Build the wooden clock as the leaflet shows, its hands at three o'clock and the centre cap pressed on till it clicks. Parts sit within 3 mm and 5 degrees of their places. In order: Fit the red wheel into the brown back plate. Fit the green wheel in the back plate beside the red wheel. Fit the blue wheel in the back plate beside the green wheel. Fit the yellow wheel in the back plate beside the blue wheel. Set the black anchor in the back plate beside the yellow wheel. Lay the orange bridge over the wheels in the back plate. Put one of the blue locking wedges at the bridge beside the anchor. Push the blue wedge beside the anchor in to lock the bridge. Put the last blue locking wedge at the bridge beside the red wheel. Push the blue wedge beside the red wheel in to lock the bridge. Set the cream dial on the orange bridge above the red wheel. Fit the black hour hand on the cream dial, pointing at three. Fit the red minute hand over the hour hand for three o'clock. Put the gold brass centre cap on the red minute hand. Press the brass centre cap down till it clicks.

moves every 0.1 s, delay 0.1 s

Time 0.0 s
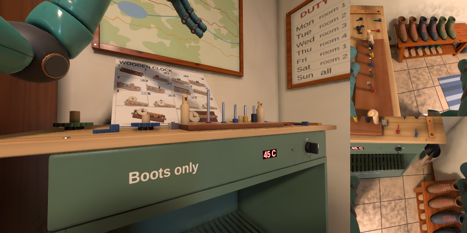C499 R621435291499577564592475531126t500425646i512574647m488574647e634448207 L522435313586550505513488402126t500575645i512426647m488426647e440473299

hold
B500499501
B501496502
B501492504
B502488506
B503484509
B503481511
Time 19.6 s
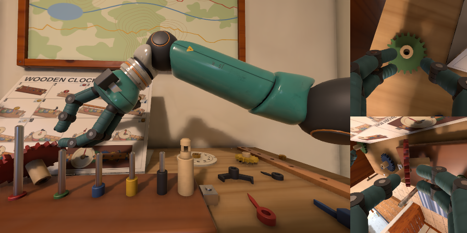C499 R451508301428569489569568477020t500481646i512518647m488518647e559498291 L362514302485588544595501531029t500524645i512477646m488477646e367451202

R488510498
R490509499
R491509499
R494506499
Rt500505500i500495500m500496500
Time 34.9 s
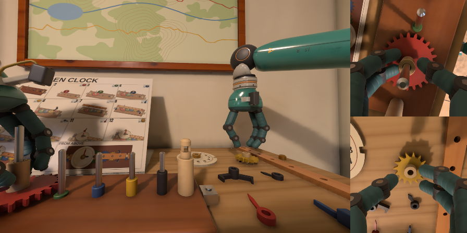C499 R550517331500600501600500506027t500478646i512521647m488522647e604472281 L447518290533594513526504404021t500520645i512482646m488481646e369468236

hold
L499497500
L499486500i500499500
L497474500500498500500t500504500i500496500m500496500
L486463500499491501500
L471460500498483503500
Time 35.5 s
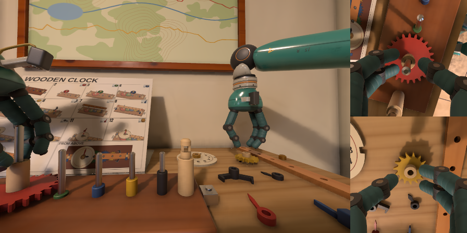C499 R550517331500600501600500506027t500478646i512521647m488522647e604472281 L444508290532594514532504405027t500523645i512479646m488479646e369464234

L456471500498476503500
L444487500498472503500
L439499499499469503500
L439506500500467502500
L439509500502465501500
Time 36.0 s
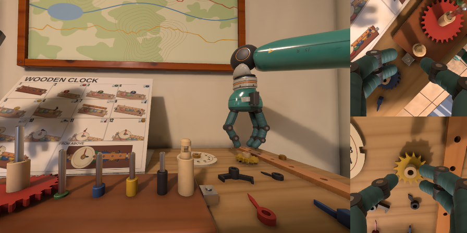C499 R550517331500600501600500506027t500478646i512521647m488522647e604472281 L415501290517595525575504434030t500524645i512477646m488477646e366455213

L439509500503464501500
L439509500504464500500
L439509501506465499500e506490471
L439509500507468499500e506492476
L440509502508470498500e505494483
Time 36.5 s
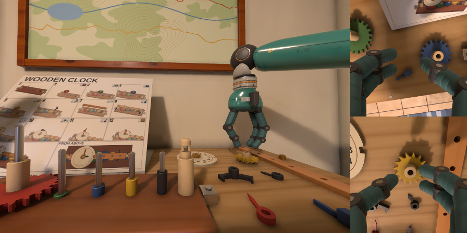C499 R550517331500600500600500506027t500478646i512521647m488522647e604472281 L381506291497593538600505494030t500524645i512477646m488477646e369448195

L448511512508473497500
L458516523507477497500
L476518527505485499500
L493517524503492500500
L501510514501497500500
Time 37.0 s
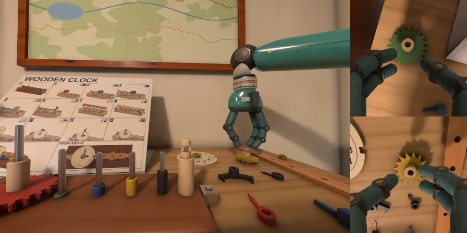C499 R550517331500600500600500506027t500478646i512521647m488522647e604472281 L362513300487589544596500529030t500524645i512477646m488477646e368450198

hold
hold
hold
L497507503
L494514507500499501500
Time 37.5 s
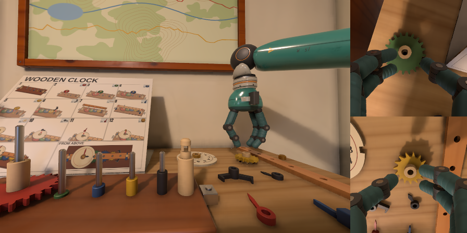C499 R550517331500600501600500506027t500478646i512521647m488522647e604472281 L362516303486588544595500530030t500524645i512477646m488477646e367453203

L495517508
L497515507t500496500i500503500m500503500
L498509504t500495500i500504500m500504500
Lm500504500
Lt500495500i500504500m500504500
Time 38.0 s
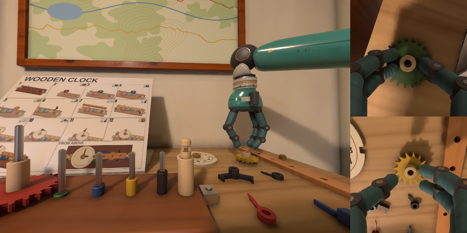C499 R550517331500600501600500506027t500478646i512521647m488522647e604472281 L360522305485588544595501531022t500520645i512480646m488480646e366455206

Lt500495500i500504500m500504500
Li500504500m500504500
Lt500501500i500504500m500504500
Lt500501500i500504500m500504500
Li500504500m500504500
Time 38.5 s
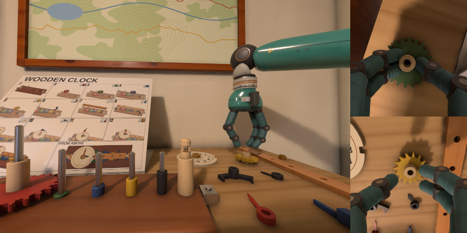C499 R550517331500600501600500506027t500478646i512521647m488522647e604472281 L360522305485588544595501531015t500518646i512485646m488485646e366455206

Li500505500m500504500
Li500499500m500504500
Lt500496499i500501500m500501500
Lt500492497i500504498m500503499
Lt500488496i500508497m500506498
L500499501t500489496m500507497
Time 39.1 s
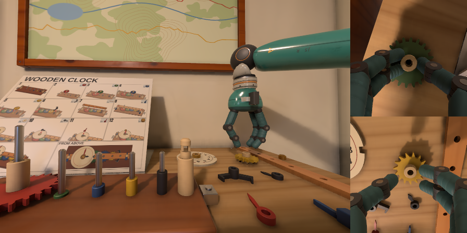C499 R550517331500600501600500506027t500478646i512521647m488522647e604472281 L360522305485588544595501531013t500517645i512487647m488487646e366455206

L501489500500502500500i500508497m500508497
L504476500499504500500t500492497m500507497
L515466498497508501500t500495498i500506498m500505498
L529463496495513501500
L542468494494518502500
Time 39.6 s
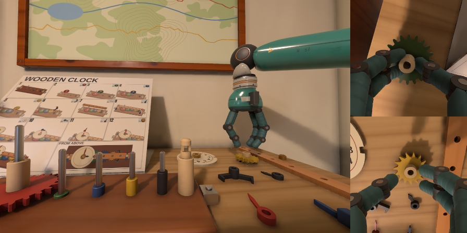C499 R550517331500600501600500506027t500478646i512521647m488522647e604472281 L365511305488590543597502522010t500515645i512488646m488488646e366454205

L550476493494520502500t500494498
L555481493494522501500
L556483493494524501500t500492497i500506498m500505498
L555485492494526501500t500491497i500507498m500506498
L554485492494526500500t500491496i500507497
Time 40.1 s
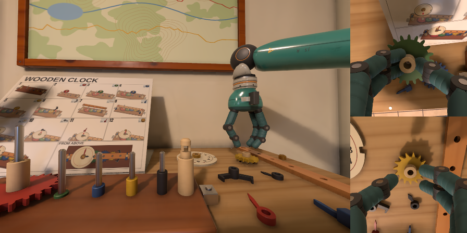C499 R550517331500600501600500506027t500478646i512521647m488522647e604472281 L393499301501594535598506481010t500515645i512488646m488488646e366455212

L555484493495527499500t500493497m500505498e503505530
L555484493496527499500t500495498i500505498m500504498e505503530
L555484493497527499500
L555485493498527498500t500494498
L556484493499527497500m500504499
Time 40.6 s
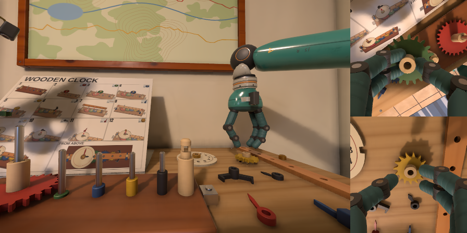C499 R550517331500600500600500506027t500478646i512521647m488522647e604472281 L424490296516596523577503436010t500515645i512488646m488488646e369457230

L555485493500526496500
L555489493501524496500
L554496493501522496500e518501534
L546513494501520496500
L534529495501517496500
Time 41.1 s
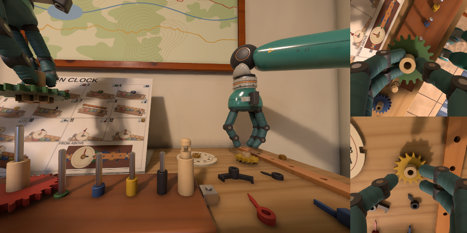C499 R550517331500600501600500506027t500478646i512521647m488522647e604472281 L454485292531594513540500408010t500515645i512488646m488488646e378459249

L518534498501512497500
L505529500501508498500t500493497i500506498m500505498
L500517500501504498500t500494498i500505498
hold
hold
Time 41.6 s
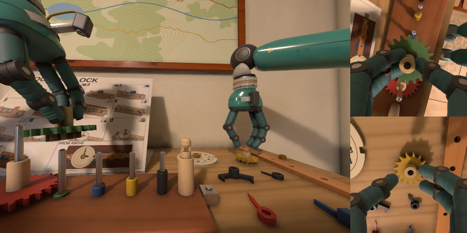C499 R550517331500600501600500506027t500478646i512521647m488522647e604472281 L461499291537593509524500403010t500515645i512488646m488488646e377466250

hold
L500502500500499504500
L500504500501499508500
L501505500502499507500
L501506500501499505500
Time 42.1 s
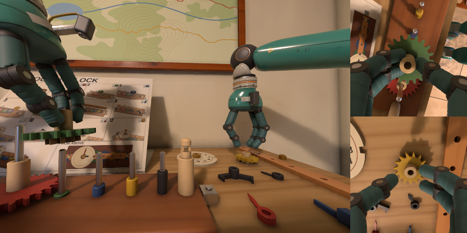C499 R550517331500600501600500506027t500478646i512521647m488522647e604472281 L461499291531594510525502403010t500515645i512489646m488488646e379465252

L500507500500500503500
L500507500
L500505499
hold
L500500500
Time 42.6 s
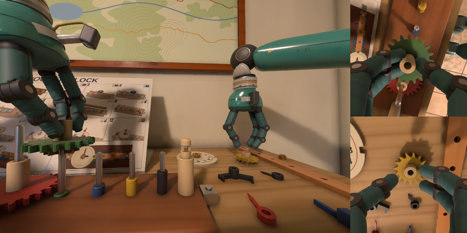C499 R550517331500600501600500506027t500478646i512521647m488522647e604472281 L461503291526596511525504403010t500515645i512489646m488488646e380465254

hold
L500502500
L500511500
L500520500
L500524500
L500523500
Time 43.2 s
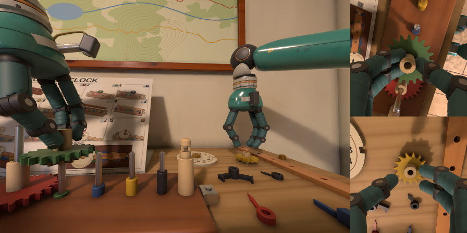C499 R550517331500600501600500506027t500478646i512521647m488522647e604472281 L461509291527596511525504403010t500515645i512489646m488488646e379469254

L500517500
L500509500500501500500
L500503501501504500500
L500502501500508500500
L499502501500512500500
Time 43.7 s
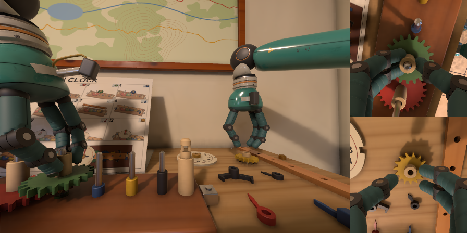C499 R550517331500600501600500506027t500478646i512521647m488522647e604472281 L461515291527596510521505402010t500515645i512489646m488488646e379472254

L499503501500515500500
L500503500500516500500
L500503501500516500500
L500502500500513500500
L500502500500509500500
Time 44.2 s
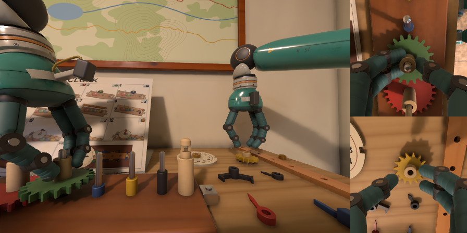C499 R550517331500600501600500506027t500478646i512521647m488522647e604472281 L461516291529596503496504400010t500515645i512489646m488488646e379474255

L500501500500505500500
hold
hold
Lt500495498i500503499m500503499
Lt500498500i500501500m500501500
Lt500501500i500499500m500499500
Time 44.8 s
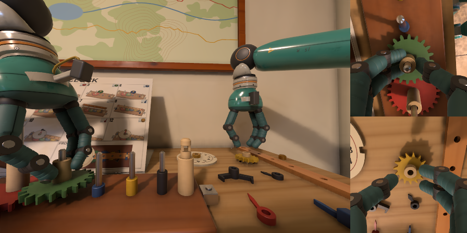C499 R550517331500600501600500506027t500478646i512521647m488522647e604472281 L461517291529596500487504401010t500515645i512488646m488488646e380475255

Lt500502500i500498500m500498500
Lt500503500i500497500m500497500
Lt500504500i500496500m500496500
Lt500503500
Lt500501500i500496500m500497500
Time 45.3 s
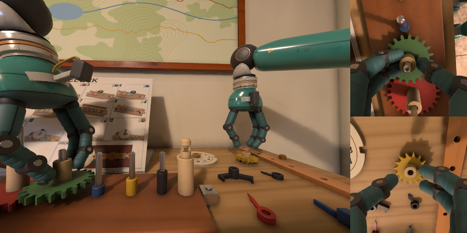C499 R550517331500600501600500506027t500478646i512521647m488522647e604472281 L461517291529596501487504401018t500520646i512484646m488484646e380474255

Lm500497500
hold
hold
Lt500501500i500499500
L500498500
L500488500
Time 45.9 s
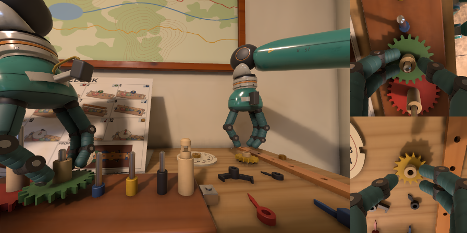C499 R550517331500600501600500506027t500478646i512521647m488522647e604472281 L461517291529596501487504401022t500520646i512481646m488481646e380474255

L499476500500499500500e502485500
L494463500499494501500
L487455499499488502500t500503500i500496500m500496501
L472460497499483502500
L457472497498480501500i500497500
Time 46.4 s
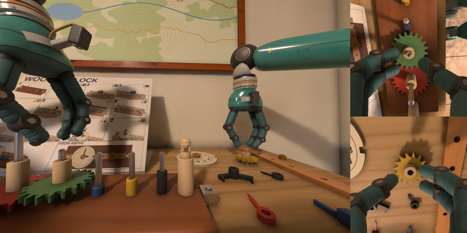C499 R550517331500600501600500506027t500478646i512521647m488522647e604472281 L457500291527596503499504400026t500522646i512479647m488479647e378464251

L447487497498477501500
L444500497499476501500m500499500
L443509497499476501500
L444513496499476501500
L445515497499476501500
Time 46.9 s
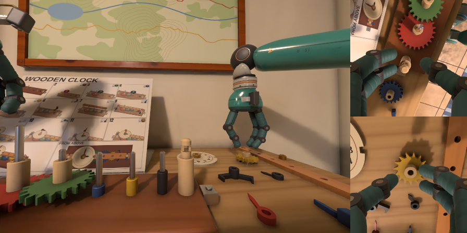C499 R550517331500600501600500506027t500478646i512521647m488522647e604472281 L427497290522597512542501409030t500524646i512477647m488477647e367459224

L446517497499477500500
L452523498500480499500
L461530498501483500500
L477531499500489500500
L492527499500494500500
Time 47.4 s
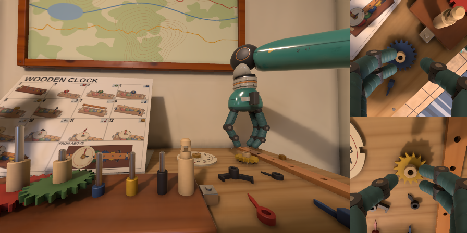C499 R550517331500600501600500506027t500478646i512521647m488522647e604472281 L402510288517597518572500431030t500524646i512477647m488477647e366454207

L499516500
L500505500
hold
hold
L501507502
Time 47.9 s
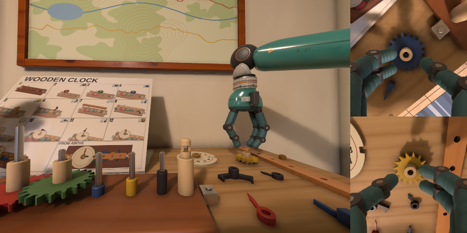C499 R550517331500600501600500506027t500478646i512521647m488522647e604472281 L401515288517597519575500433030t500524646i512477647m488477647e366454206

L501514504
L502516504
L502514503t500496500i500504500m500505500
L502509501t500495500i500505500m500506500
Lt500495500i500505500m500506500
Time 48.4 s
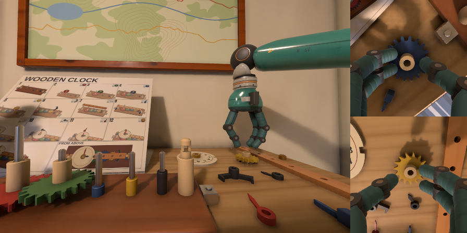C499 R550517331500600501600500506027t500478646i512521647m488522647e604472281 L402522290517597519574500433024t500521646i512480647m488480647e366456209

Lt500495500i500505500m500506500
Lt500495500i500505500m500506500
Lt500495500i500505500m500506500
Lt500497500i500505500m500501500
L500501500500500499500t500500499i500502500
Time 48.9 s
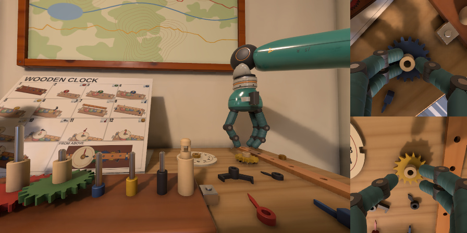C499 R550517331500600501600500506027t500478646i512521647m488522647e604472281 L402522290516597519574501433014t500516646i512485647m488485647e366456209

Lt500495498i500503499m500505498
Lt500491496i500505497m500508497
L501499499t500488495i500508496m500510496
L502489498500501500500t500489496i500507497
L506478495500502500500t500492497i500505498m500508497
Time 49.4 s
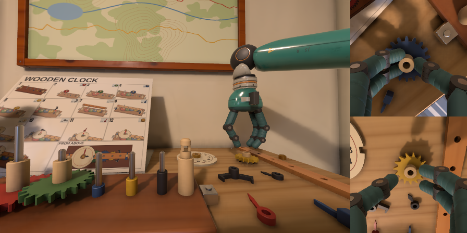C499 R550517331500600500600500506027t500478646i512521647m488522647e604472281 L402522289517597519574500433010t500514645i512488646m488486646e366456209

L519476483500504501500t500494498i500503499m500507498
L532481471499507501500
L540485465499509501500
L543487462499510501500t500493498i500505499m500507498
L545488464499511501500t500492497i500506498m500508497
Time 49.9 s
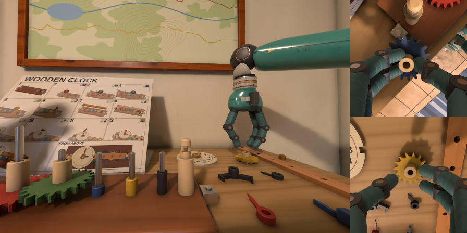C499 R550517331500600501600500506027t500478646i512521647m488522647e604472281 L419510274517597516565501424010t500514645i512487646m488487647e367451202

L548488470499511501500t500491496m500509497
L552487482499512501500e496515545
L554486494499513501500
L552486511499512501500i500507498
L549487524498512500500t500494498i500505499m500507498
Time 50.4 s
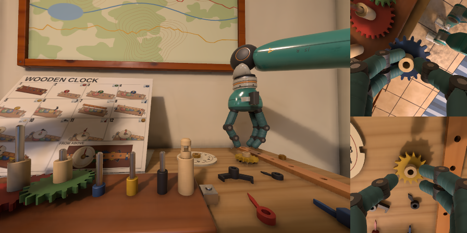C499 R550517331500600501600500506027t500478646i512521647m488522647e604472281 L447503267518598511546502411009t500513645i512487646m488487647e369458230

L546487533499512500500i500504499m500506498
L543488539499511500500i500504498
L540489541499510500500
L537491539500509500500
L528501528501506500500t500492497i500505498m500507497
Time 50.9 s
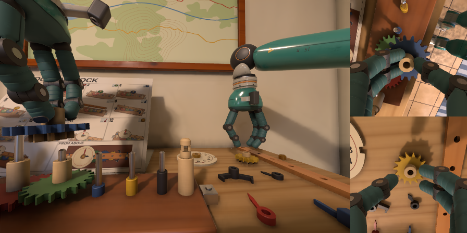C499 R550517331500600501600500506027t500478646i512521647m488522647e604472281 L470497287519598505528500404009t500514645i512487646m488487647e390462264

L516512516501504500500t500491497i500506498m500508497
L506512507t500492497i500505498m500507497
Lt500494498i500504499m500506498
hold
L500500500
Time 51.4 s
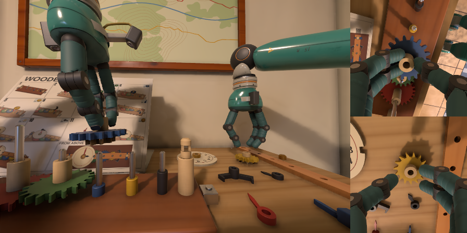C499 R550517331500600501600500506027t500478646i512521647m488522647e604472281 L474500291519598505524500403009t500514645i512487646m488487647e394464268

hold
L500503500500500502500
L501506499500500504500
L501508499500499503500
L501507500500499502500
L500507500500500501500
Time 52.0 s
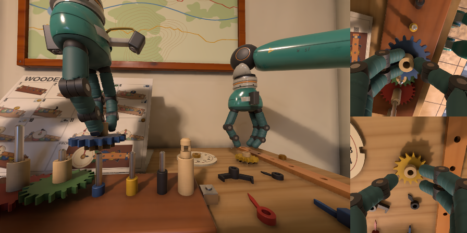C499 R550517331500600501600500506027t500478646i512521647m488522647e604472281 L474503291515599505525501403009t500514645i512487646m488487647e396465270

L500506500
L500504500
hold
hold
L500510500e499501499
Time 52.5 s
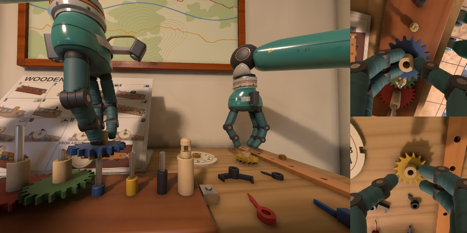C499 R550517331500600501600500506027t500478646i512521647m488522647e604472281 L474505291514599505525502403010t500514645i512487646m488487647e396465270

L500519500
L500519500
L500515500
L501509500500501500500
L501504500500503500500
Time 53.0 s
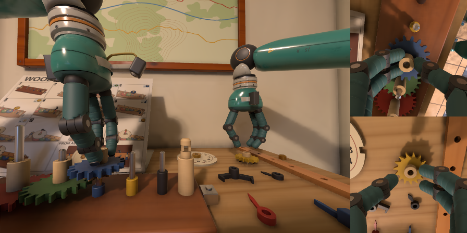C499 R550517331500600501600500506027t500478646i512521647m488522647e604472281 L474513291514599505525501403009t500514645i512487646m488487647e395469269

L500502500500506500500
L500502500500509500500t500493497i500505498m500507497
L500502501500513500500t500494497i500504498m500506497
L500503501500515500500
L500503500500515500500m500506498
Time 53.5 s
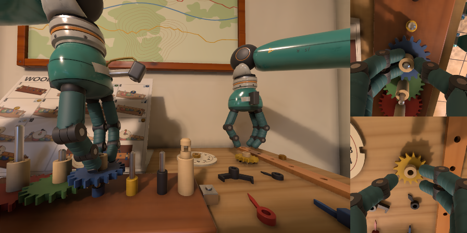C499 R550517331500600501600500506027t500478646i512521647m488522647e604472281 L474514291515599503508502400009t500514645i512488646m488487646e395471270

L500503500500514500500
L500502500500512500500
L500501500500508500500
L501501500500504500500
hold
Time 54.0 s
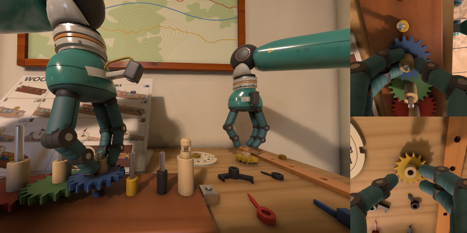C499 R550517331500600501600500506027t500478646i512521647m488522647e604472281 L474515291515599500487502401009t500514645i512488646m488487646e395472270

hold
R500509500 Lt500495498i500503499m500505498
R501517499499500501500 L500500500t500498500i500501500m500502500
R501518499 Lt500501500i500499500m500499500
R500512500 Lt500502500i500498500m500498500
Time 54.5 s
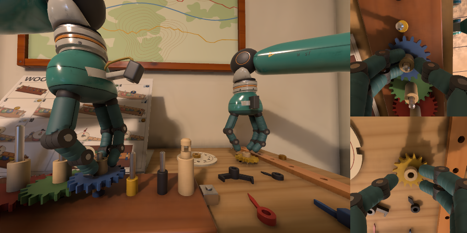C499 R550521331499600500600501505027t500478646i512521647m488522647e605475281 L474515291515599500487502401011t500514645i512487646m488486647e395472270

R500507500 Lt500503500i500496500m500497500
L500498500t500504500i500496500m500496500
L499488500500502500500t500503500
Ri500501500 L497477498501506501500
L492474490503517502500t500501500i500499500
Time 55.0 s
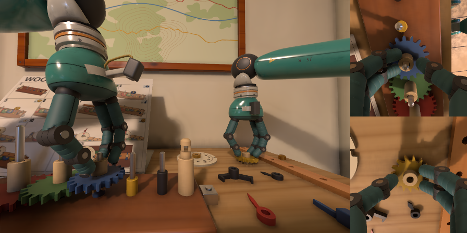C499 R550523331499600500600501505027t500478646i512521647m488522647e605475281 L474512291515599500484502401019t500519645i512483646m488482647e395470270

Rt500499499 L487477484504529503500t500501500i500498500
L484481481504536503500t500501500
L484484481503538504500
L484486481503538504500i500499501m500499500e490485488
L485487482503538504500e490483487
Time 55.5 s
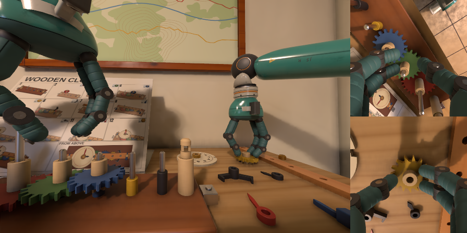C499 R550523331500600500600500505027t500477645i512521646m488521646e605475281 L466501282509600500432506426022t500520645i512481646m488481647e391464265

R499503500500500500500t500503500i500498500m500498500 L485487482502538504500e490481485
Rt500507499i500495499m500495499 L485487481501538504500e490484486
Rt500508497i500493498m500493498 L484486481501537504500e490484484
Rt500506498i500496499m500496499 L483486480500535503500e489487483
Rt500501500i500499500m500498500 L485486482500528502500e491489484
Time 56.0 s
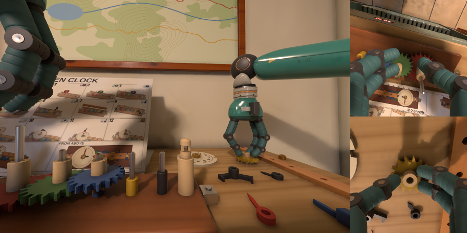C499 R550523331500600500600500505016t500483643i512516645m488517645e605476281 L457494271502600500401502488023t500520645i512480647m488480647e385456256

Rt500499501 L488490485500520502500
Rt500498501i500501501m500501501 L493494491500510502500
Rt500496501i500504501m500503501 L498498497499503501500
Rm500504501
hold
